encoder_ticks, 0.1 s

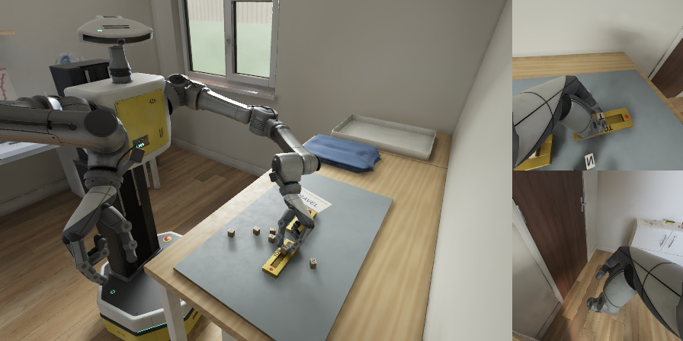R joints 124 100 -121 125 -118 92 -27, 501 -490 221, 52 -8 -85, -14 -99 0, 26, tips 14 21 134, 17 80 135, 7 47 80, -11 44 71. L joints 75 23 -67 59 -101 45 -125, 720 -145 52, -21 -55 -81, -98 14 17, 5, tips 16 -34 134, 18 -64 136, 7 -48 68, -11 -47 60. Torso joints 629. Base. Camera 863 -708 622, -34 80 -50, 91 41 2
3464,3184,669,3476,706,3094,1746,26,14,21,134,17,80,135,7,47,80,-11,44,71,2898,2307,1288,2723,899,2558,625,5,16,-34,134,18,-64,136,7,-48,68,-11,-47,60,629,0,0,2048

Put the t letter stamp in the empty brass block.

3464,3184,669,3476,705,3094,1746,26,14,22,134,17,80,135,7,47,80,-11,44,71,2893,2306,1286,2721,897,2553,622,0,17,-46,131,19,-52,132,7,-48,68,-11,-46,61,629,0,0,2048
